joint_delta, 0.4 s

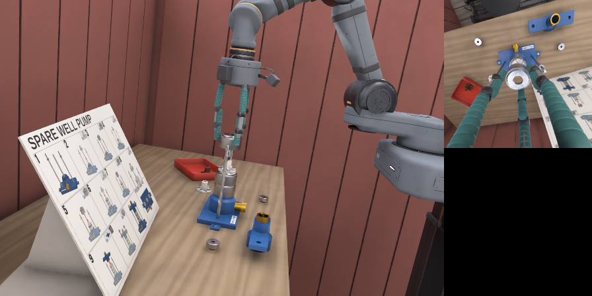R joints 2 -12 20 105 -18 65 -37, 551 55 216, -1 -1 -100, -50 87 0, 56. Torso joints 801. Base. Camera 461 1018 410, 11 -97 -23, -98 -14 13

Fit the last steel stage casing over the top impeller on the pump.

R503500551567548353539495
